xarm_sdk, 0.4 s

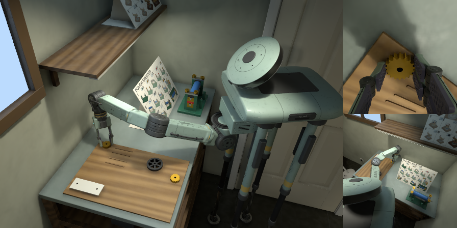R 812 -118 33, -8 28 -96, -96 -27 0, 42. Base. Camera 653 1026 1082, -13 -78 -61, -99 14 3
arm.set_servo_cartesian([811.9, -117.5, 33.3, 179.9, 17.1, -74.5])
arm.set_gripper_position(297)
base.move(0.0, 0.0, 0.0)

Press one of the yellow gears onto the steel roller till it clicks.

arm.set_servo_cartesian([811.3, -116.7, 48.2, 180.0, 8.2, -71.6])
arm.set_gripper_position(236)
base.move(0.1, -0.2, 0.0)
